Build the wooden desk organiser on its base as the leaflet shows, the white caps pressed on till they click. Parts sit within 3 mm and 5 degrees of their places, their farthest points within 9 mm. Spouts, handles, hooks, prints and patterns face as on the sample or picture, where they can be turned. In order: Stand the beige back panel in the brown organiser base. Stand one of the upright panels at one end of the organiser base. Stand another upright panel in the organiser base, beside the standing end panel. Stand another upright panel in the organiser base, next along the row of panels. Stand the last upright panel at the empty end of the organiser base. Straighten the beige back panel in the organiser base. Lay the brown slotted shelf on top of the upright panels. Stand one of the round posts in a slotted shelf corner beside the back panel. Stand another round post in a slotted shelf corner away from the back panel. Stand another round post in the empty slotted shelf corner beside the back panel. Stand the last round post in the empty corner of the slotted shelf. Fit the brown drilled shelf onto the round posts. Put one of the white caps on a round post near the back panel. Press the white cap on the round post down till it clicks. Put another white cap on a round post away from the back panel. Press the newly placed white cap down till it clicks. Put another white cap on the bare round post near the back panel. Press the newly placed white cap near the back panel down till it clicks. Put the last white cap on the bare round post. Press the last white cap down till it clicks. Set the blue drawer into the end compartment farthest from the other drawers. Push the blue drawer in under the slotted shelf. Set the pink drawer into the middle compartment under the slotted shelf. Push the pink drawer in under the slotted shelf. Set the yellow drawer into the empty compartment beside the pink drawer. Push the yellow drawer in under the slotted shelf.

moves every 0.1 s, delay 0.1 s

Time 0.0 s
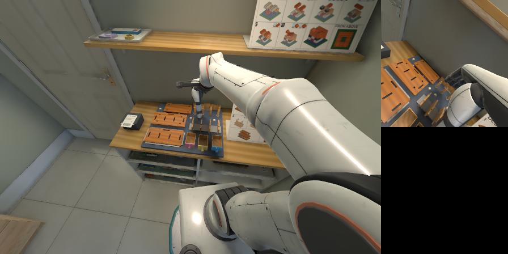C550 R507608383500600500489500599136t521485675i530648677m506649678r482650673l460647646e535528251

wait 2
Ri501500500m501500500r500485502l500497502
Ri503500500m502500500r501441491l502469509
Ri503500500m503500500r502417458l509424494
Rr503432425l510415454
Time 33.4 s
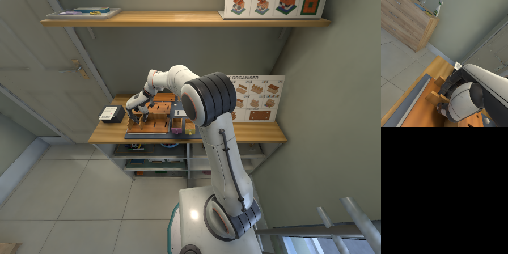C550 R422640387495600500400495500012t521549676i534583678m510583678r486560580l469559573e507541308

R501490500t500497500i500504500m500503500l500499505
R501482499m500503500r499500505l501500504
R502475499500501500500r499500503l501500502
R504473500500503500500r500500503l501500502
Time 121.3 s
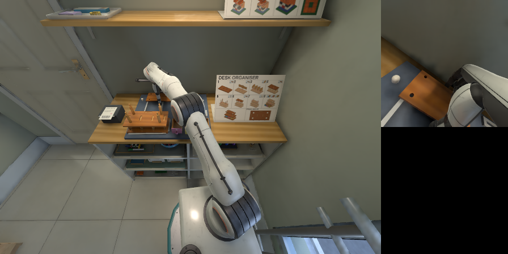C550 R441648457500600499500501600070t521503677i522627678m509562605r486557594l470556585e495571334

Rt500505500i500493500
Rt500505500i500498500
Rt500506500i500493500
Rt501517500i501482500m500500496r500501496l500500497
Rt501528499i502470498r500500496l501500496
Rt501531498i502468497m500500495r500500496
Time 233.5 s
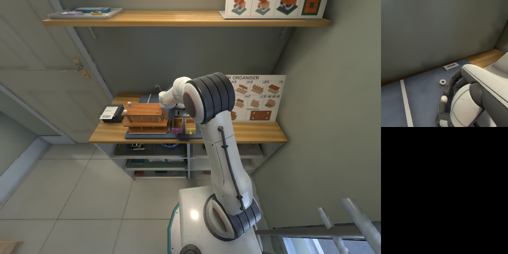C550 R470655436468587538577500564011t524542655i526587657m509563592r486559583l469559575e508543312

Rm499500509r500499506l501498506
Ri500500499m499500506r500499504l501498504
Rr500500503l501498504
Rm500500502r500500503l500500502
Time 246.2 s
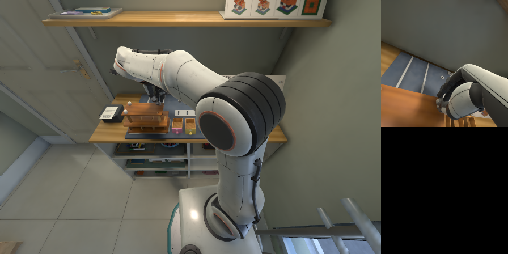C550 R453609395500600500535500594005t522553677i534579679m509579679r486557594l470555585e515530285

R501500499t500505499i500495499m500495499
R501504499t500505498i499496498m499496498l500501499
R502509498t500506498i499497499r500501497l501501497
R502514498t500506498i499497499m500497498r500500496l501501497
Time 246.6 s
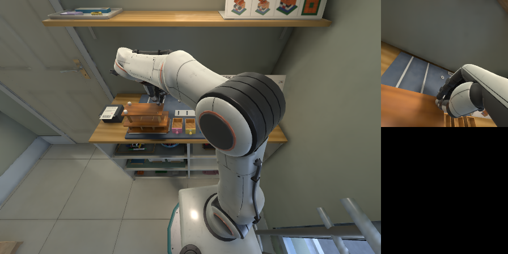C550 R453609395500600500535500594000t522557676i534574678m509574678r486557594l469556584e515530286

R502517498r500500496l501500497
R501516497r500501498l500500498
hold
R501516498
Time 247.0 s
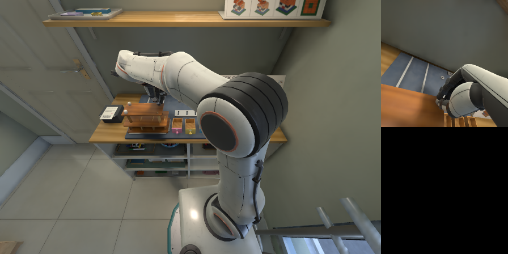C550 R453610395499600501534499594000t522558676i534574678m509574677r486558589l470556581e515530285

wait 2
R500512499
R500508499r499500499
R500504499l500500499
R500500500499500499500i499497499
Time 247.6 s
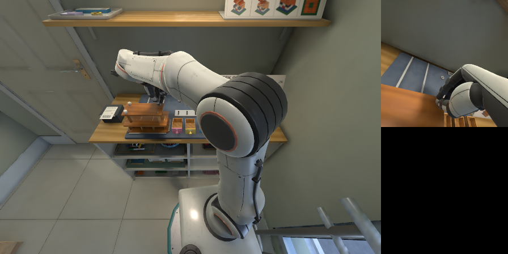C550 R453609395499600501535500594000t522558676i534574678m509574677r486558589l470556581e515530285

R500494500t500501499i499501499m500502500r500500501l501500500
R503488501t500493500i500507500m500509501r500500503l501500502
R511486506t500488501i500511501m500512501r500499504
R521490512500501500500t500488501i500511501m500511501r500500503l500500502
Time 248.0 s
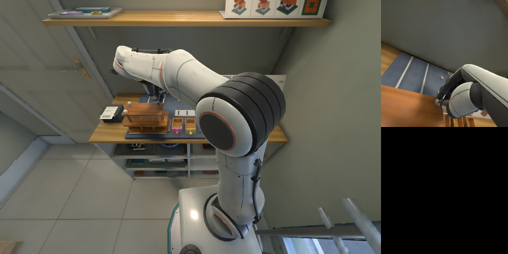C550 R454607395500600500535500594000t522558675i533576677m509577677r486558589l470556581e515530285

R532502520r500500503l500500503
R540512525500502500500m500502500r500500502
R545519527l501499502
R545521528501502500500
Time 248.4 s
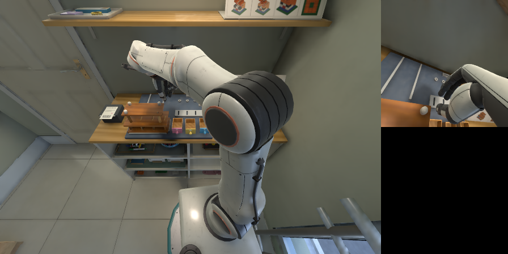C550 R466607403500600499536501593020t522546676i533587678m509587678r486557594l469556584e518530287

R544521528501502500500
R544521527501502500500
R545521527501502500500
R545522528501502500500
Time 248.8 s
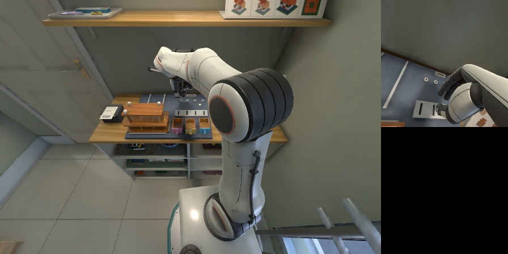C550 R485617416500600499538501592020t522546676i533587678m509587678r486557594l470555585e520531292

R545522528501502500500
R543523527501502500500
R538523523502502499500
R532523519502502499500
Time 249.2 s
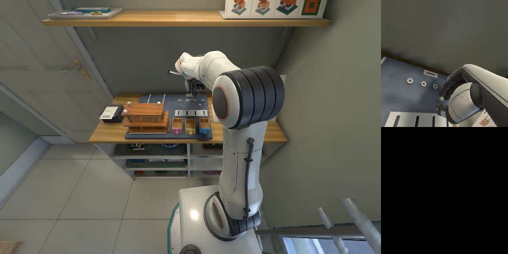C550 R504627428499600499541502591020t522546676i533587678m509587678r486557594l470555585e523534300

R524524514
R517525510
R509522505
R503517501
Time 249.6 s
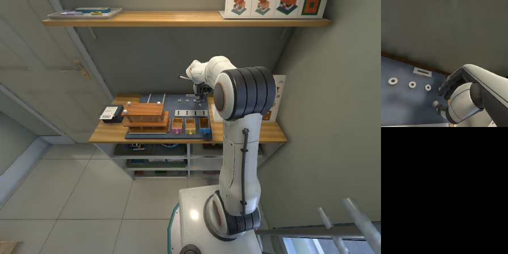C550 R516638435499600499542501591020t522546676i533587678m509587678r486557594l470555585e524537307

R501509499
hold
R500498499500501500500
hold
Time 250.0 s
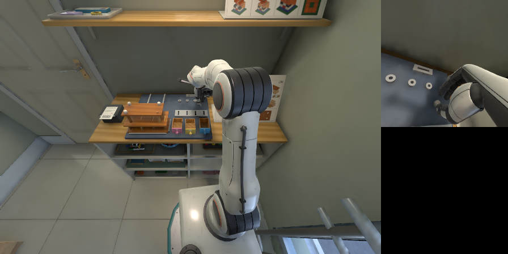C550 R517643435500600500542500591020t522546676i533587678m509587678r486557594l470555585e524538309

hold
R500507500
R500514499
R500517499
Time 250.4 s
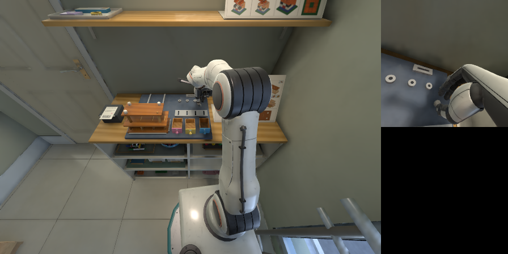C550 R516644435500600500543500590020t522546676i533587678m509587678r486557594l470555585e524538310

R500514499
R500508499
hold
hold
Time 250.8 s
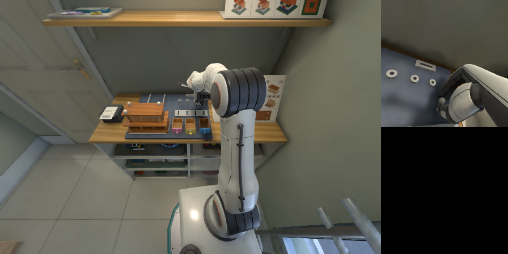C550 R516650435500600500543500590020t522546676i533587678m509587678r486557594l470555585e523540312

Rt500502500i500497500m500497500
Rt500504500i500495500m500495500
Rt500504500i500494500m500495500
Rt500504500i500494500m500495500
Rt500499500i500494500m500500499
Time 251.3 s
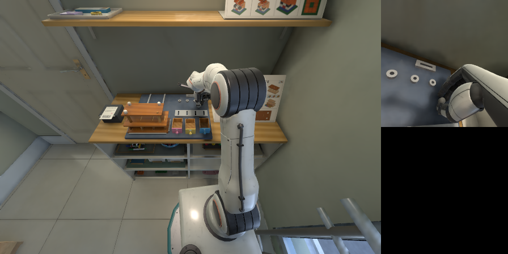C550 R516650435500600500543500590013t522548676i533582678m509583678r486557594l470555585e523540312

Rt500501499i500499499m500499499
Rt500506499i500499499m500497499r500500498l500501499
Rt501509498i499498499m500496499r500500496l501500496
Ri499497499r500500496l501500496
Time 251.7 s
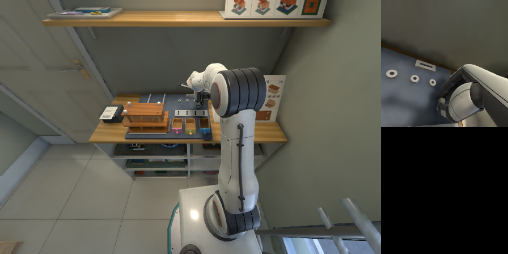C550 R516650435500600500543500590012t522548676i534580678m509582678r486557594l470555585e523540312

Ri499496499m499496499r500500496l501501496
Rt500507498r500500496l501501496
Rr500500496
Rm500496498r500501496l500501497
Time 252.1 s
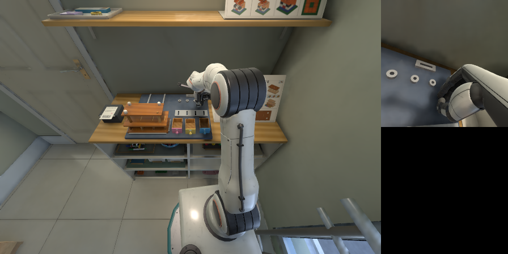C550 R516650435500600500543500590010t522549677i534580678m509581678r486557588l470556579e523540312

Rr500501496l500501497
hold
R500500499t500508498r499501496l500501497
hold
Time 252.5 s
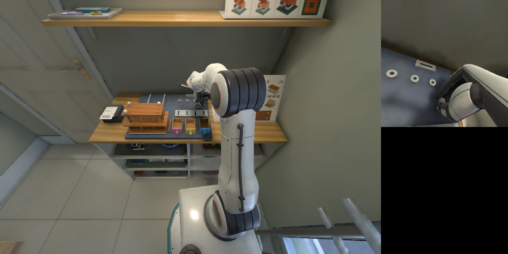C550 R516650435500600500543500590010t522549677i534580678m509581678r486558583l470558575e523540312

Rr499502498l500501498
Ri499496498m500496498r500502499l500501499
Rt501509497r500502499l500501499
Ri499495498m500495498r500502499
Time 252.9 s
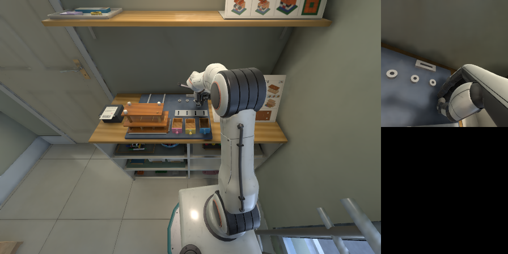C550 R516650435500600500543500590010t522549677i534580678m509581678r486559580l469559573e523540312

R500495499
R500487499t501509498
R497475496t501510498
R492464491
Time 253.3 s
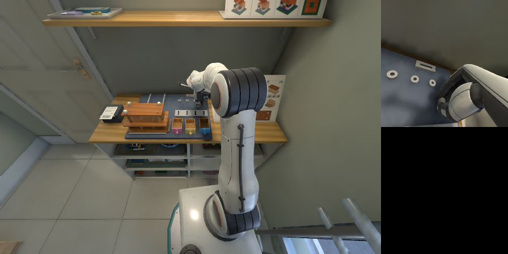C550 R516648435500600500543500590009t522549676i534580678m509581678r486561580l469560572e524539311

R486460485
R479463479500501500500
R472467473
R466470468499501500500
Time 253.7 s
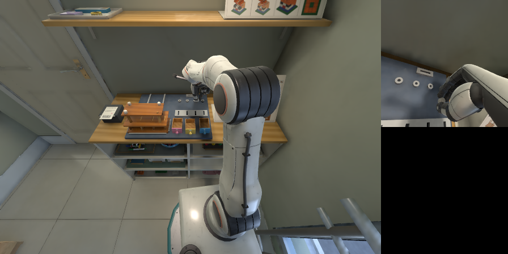C550 R510632429500600501544500590009t522550677i534580678m509581678r486561580l469560572e523534302

R462473465499501500500
R460478463499502500500
R459481461
R458483460499501500500
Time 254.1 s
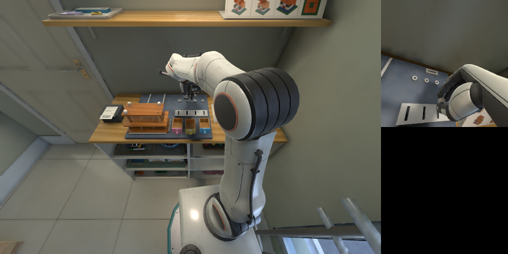C550 R494620415500600501546499589009t522550677i534580678m509581678r486561580l469560572e522530290

R459484460498501500500
R458484460498502500500
R458484460
R457484460499501501500
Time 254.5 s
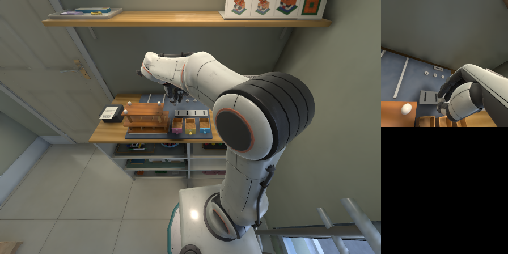C550 R475613398500600501548499588009t522550677i534580678m509581678r486561580l469560572e521529282

R460486462499501501500
R465489466498501500500
R474495475498501500500
R484502485
